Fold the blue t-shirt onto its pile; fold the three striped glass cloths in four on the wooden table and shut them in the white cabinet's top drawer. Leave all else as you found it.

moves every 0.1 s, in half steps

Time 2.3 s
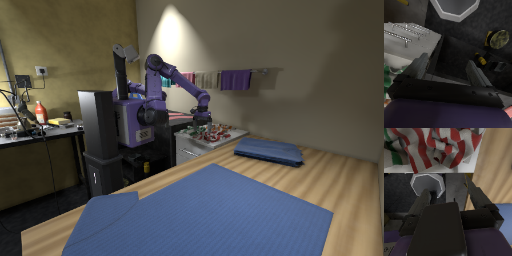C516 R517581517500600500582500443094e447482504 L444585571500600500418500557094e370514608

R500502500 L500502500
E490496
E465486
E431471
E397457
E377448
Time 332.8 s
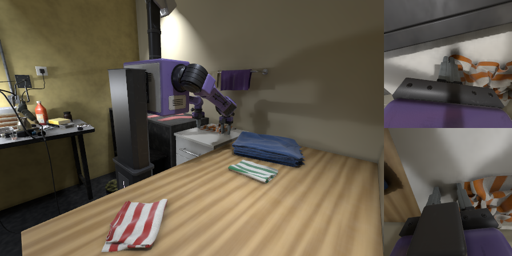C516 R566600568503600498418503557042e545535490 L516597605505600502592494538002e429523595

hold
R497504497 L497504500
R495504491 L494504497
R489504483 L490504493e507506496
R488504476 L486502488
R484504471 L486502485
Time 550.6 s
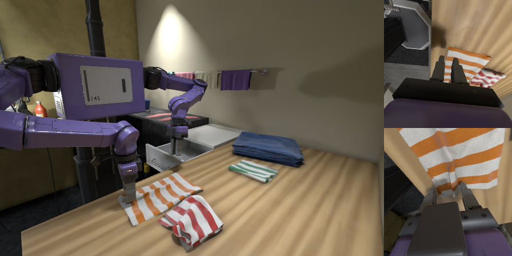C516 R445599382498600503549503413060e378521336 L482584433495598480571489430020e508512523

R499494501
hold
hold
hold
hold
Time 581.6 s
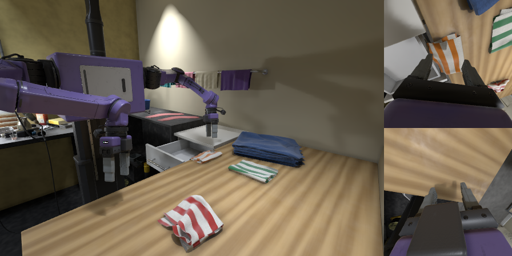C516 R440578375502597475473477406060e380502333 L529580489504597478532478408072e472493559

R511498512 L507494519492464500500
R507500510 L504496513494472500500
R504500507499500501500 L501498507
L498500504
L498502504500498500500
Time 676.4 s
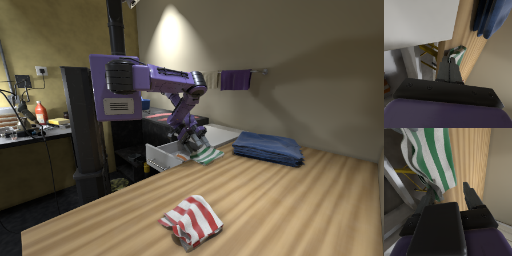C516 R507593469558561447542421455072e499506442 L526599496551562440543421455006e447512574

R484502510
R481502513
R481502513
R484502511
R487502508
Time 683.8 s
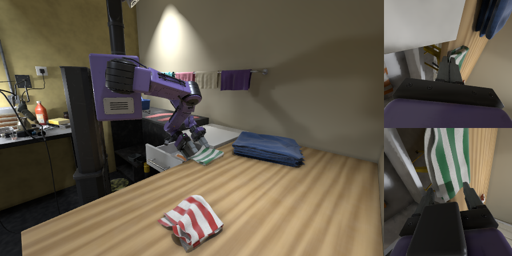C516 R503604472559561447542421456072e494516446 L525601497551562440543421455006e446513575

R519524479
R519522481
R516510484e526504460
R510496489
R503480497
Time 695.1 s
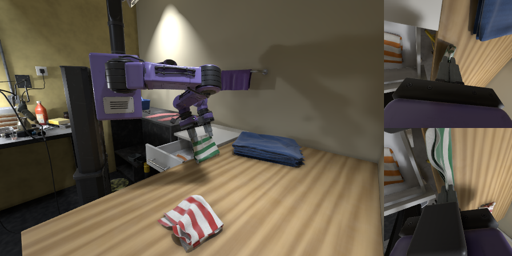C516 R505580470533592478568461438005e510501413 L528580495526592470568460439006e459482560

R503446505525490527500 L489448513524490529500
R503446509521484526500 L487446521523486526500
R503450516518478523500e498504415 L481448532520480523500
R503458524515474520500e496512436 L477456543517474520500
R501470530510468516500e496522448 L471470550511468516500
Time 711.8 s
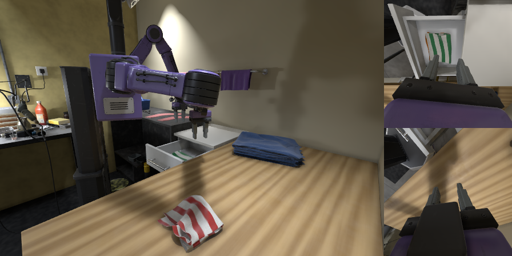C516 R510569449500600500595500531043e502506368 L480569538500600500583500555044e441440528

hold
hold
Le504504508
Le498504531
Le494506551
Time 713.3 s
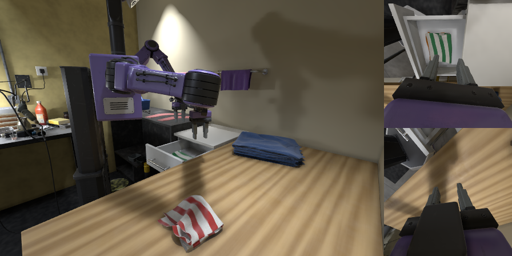C516 R510569449500600500595500531043e502506368 L480569538500600500584500555044e428452568

R497500503 Le481598584
Le482606574
L497502503e486608561
Le493608548
L496502505e500594532
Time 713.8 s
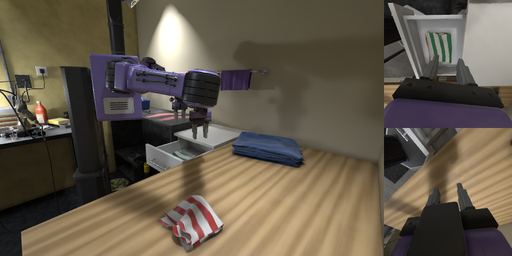C516 R510569449500600500595500531043e502506368 L480569538500600500584500555044e418476586

Le510562516
hold
L497502503
hold
hold
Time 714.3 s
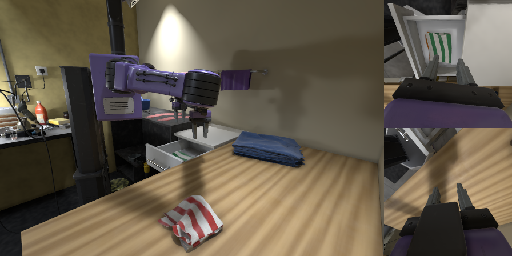C516 R510569449500600500595500531043e502506368 L480569538500600500583500555044e415485590

B500500498
B499500493
B498500483
B497500472
R496500499 B497500462
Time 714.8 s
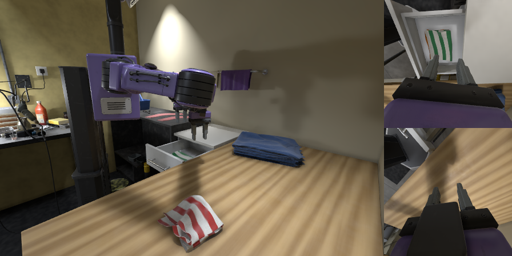C516 R509569445500600500596500528043e498506364 L483569535500600500586500552044e420485589

L498502499 B496500454
B495500445
B494500437
R496500501 B493500430
B493500425
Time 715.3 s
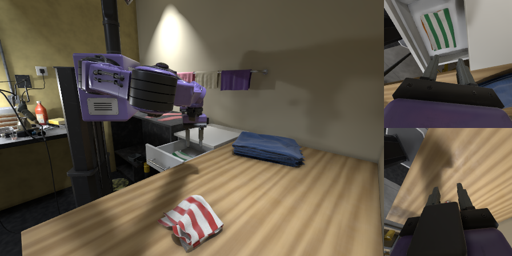C516 R503569424500600500600500509043e476506347 L494569517500600500594500534044e443485582

L498500504 B492500420
B492500415
B491500412
B491500410
L496502503 B491501408
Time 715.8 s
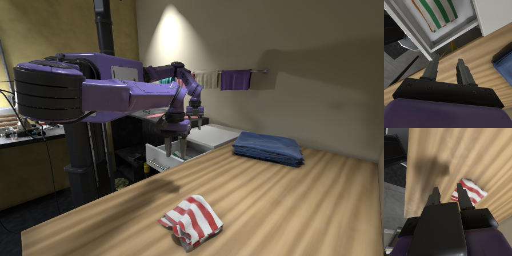C516 R483569393500600500597500477043e438506330 L505569484500600500600500503044e473485565

B491501409
B491501411
L500502506 B492501415
B493501419
B493501425
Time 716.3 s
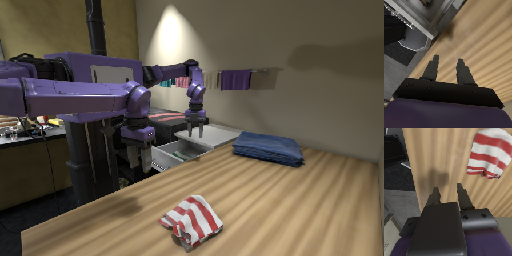C516 R457569372501600500586500449043e395506324 L505569452500600500596500474044e499485538

B493501431
B494500438
B494500447
L500500503 B495500456
B496500465
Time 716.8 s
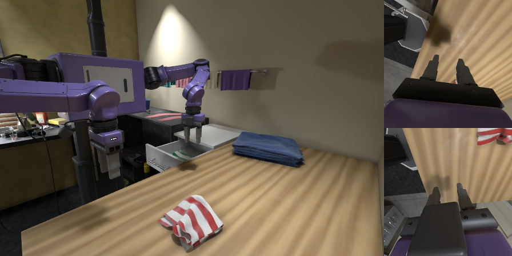C516 R439569364500600499575500434043e363506328 L501570434499600499590500456044e511484514

R492502494 L492498497 B497500474
R493502495 B498500483
R500502503 L497500506 B499500492
R504500507 L503502509
hold
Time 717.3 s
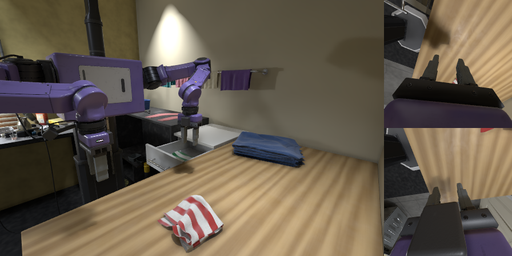C516 R433569362500600500572500431043e354506330 L498569429500600500588500452044e513483508

hold
hold
hold
hold
hold
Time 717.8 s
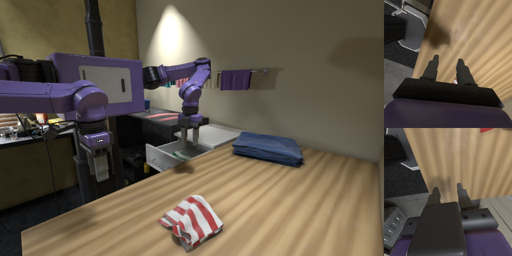C516 R433569361500600500572500431043e355506330 L498569429500600500588500452044e513483508

hold
hold
hold
R513508499
R531514498
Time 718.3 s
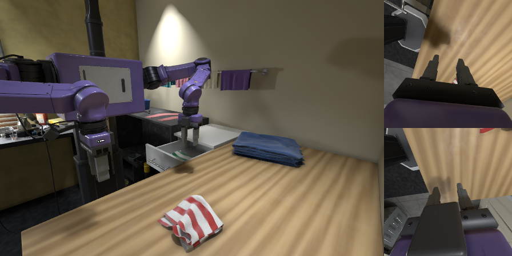C516 R434570361500600500572500431043e355506330 L498569429500600500588500452044e513483508

R558528494
R575536491
R585546490499500499500e586530511
R588548490e586536517
R588552490e586540523
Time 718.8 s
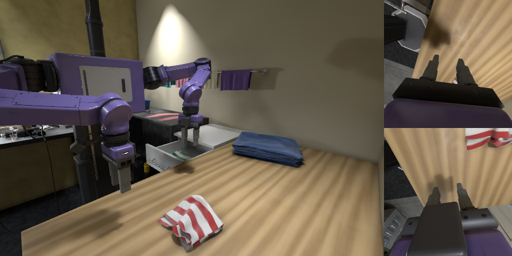C516 R451578359500600500572500431043e369510332 L498569429500600500588500452044e513483508

R586554492e582538527
R585558493499502496500e580538531
R582562496e580540537
R579564496e576540541
R574566496497500497500e574540545
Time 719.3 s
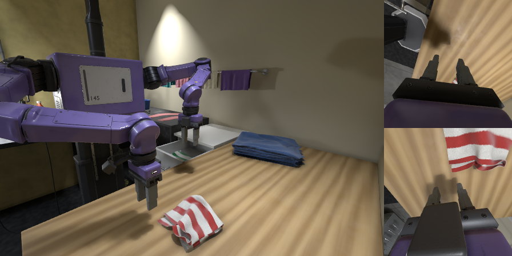C516 R469590357501600499572499430043e386518338 L498569429500600500588500452044e513483508

R561558497e564536544
R547546499
R527528499
hold
R500504500
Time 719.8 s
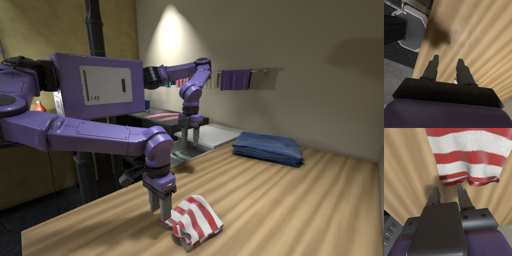C516 R477598357501600498572498430043e394522344 L498569429500600500588500452044e513483508

hold
hold
R499500501499500499500
hold
R497504503
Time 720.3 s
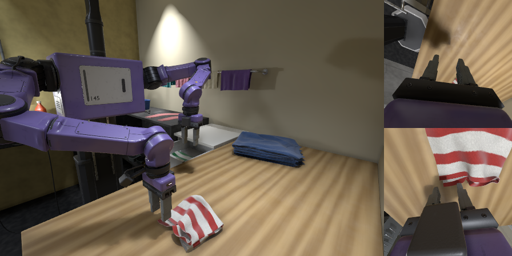C516 R477598357502600498572497430043e394522344 L498569429500600500588500452044e513483508

R499508504
R500514506
R501522507
R501526507
R499530504
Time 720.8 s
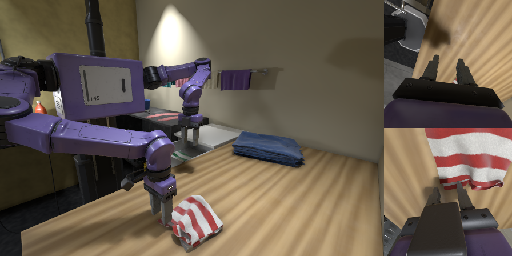C516 R477601358502600498572497430043e395524345 L498569429500600500588500452044e513483508

R499528501
R496524501
R497516503
hold
hold
hold
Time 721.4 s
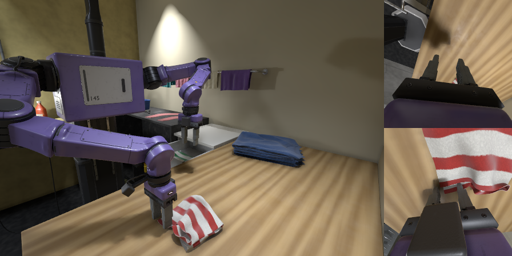C516 R477605358502600498572497430043e396525346 L498569429500600500588500452044e513483508

R499504501500500500497
hold
R497502503500500500497
R496502501501500501497
hold
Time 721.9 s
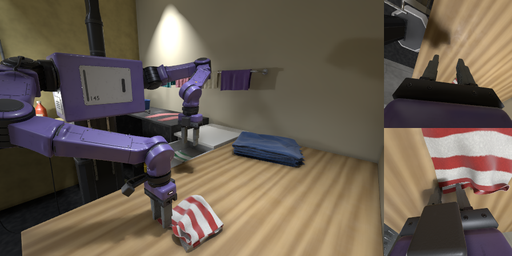C516 R477605358502600498572497430038e396525346 L498569429500600500588500452044e513483508

R497504500500500500497
Re507512510
R497504503500500500497
hold
R497502503501500501497
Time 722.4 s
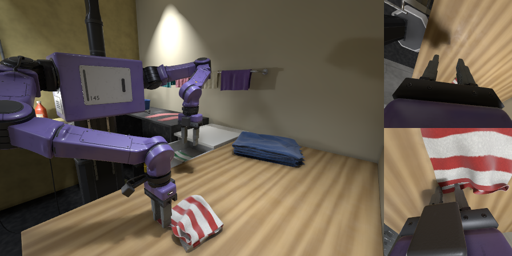C516 R478605358503600498572497430032e395526346 L498569429500600500588500452044e513483508

hold
R496504501499500501497
hold
R496504501500500500497
hold
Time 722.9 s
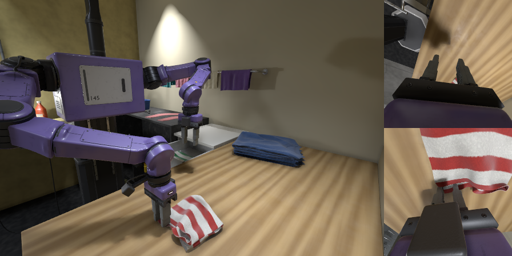C516 R477605358503600498572496430025e395526346 L498569429500600500588500452044e513483508

R496504501501500501497
hold
R496504501499500501497
hold
R499504501500500500497
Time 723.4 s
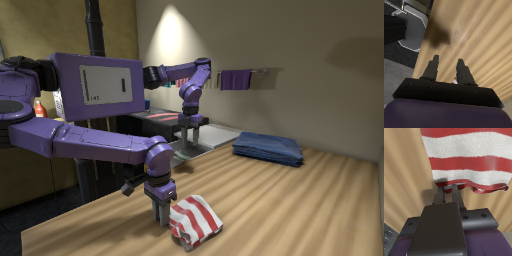C516 R477605358503600498572497430019e395526346 L498569429500600500588500452044e513483508

hold
R497504500500500500497
hold
R497504500499500501497
hold
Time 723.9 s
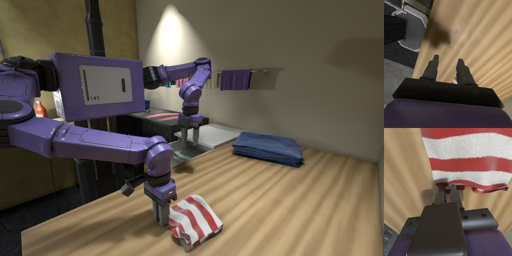C516 R477605358503600498572497430016e395526346 L498569429500600500588500452044e513483508

R497504500501500501497
hold
R497504500500500500497
hold
R499504501499500501497
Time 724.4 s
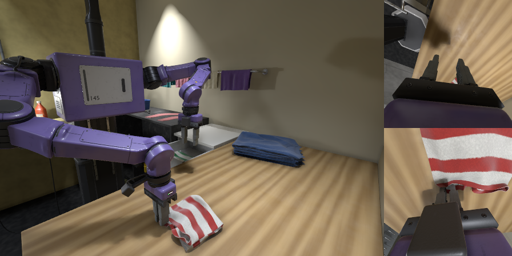C516 R477605358503600498572497430012e395526346 L498569429500600500588500452044e513483508

hold
R497504500500500500497
hold
hold
hold
hold
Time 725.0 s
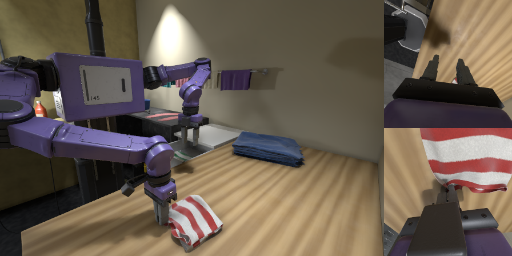C516 R478605358503600498572497430008e395526346 L498569429500600500588500452044e513483508

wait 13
R496496501
R497484503
R499466501
R503452503500500503495e511484500
R504442504e510482499
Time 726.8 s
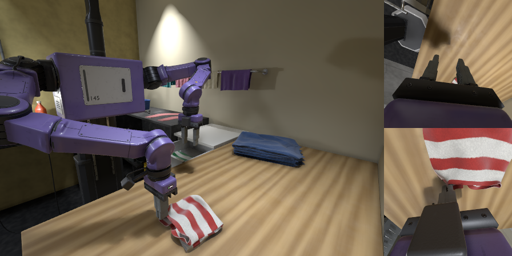C516 R478599358502600498572497430002e395523345 L498569429500600500588500452044e513483508

R504442504
R504452504
R503462503
R501478501501500501500
hold
